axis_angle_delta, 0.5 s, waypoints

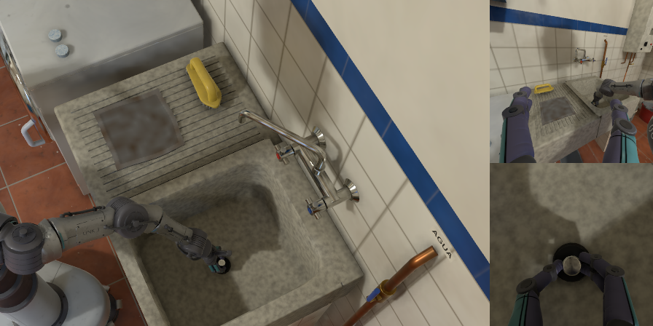R 234 -556 22, 7 -43 -90, -97 -25 4, 17, tips 0 -14 96, 8 14 97, -8 13 97. L 281 78 513, 31 -95 -7, -95 -31 -6, 83, tips 0 50 96, 8 -49 97, -8 -49 97. Camera -224 -692 1738, 41 9 -91, 31 -95 5

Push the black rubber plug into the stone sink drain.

right position: 0.1 -0.2 -1.0; rotation: -0.66 0.75 0.02 3.5; gripper: 2.5; thumb: 0.0 -0.3 0.0; index: 0.0 0.3 0.0; middle: 0.0 0.5 0.0
left position: 0.0 0.0 0.0
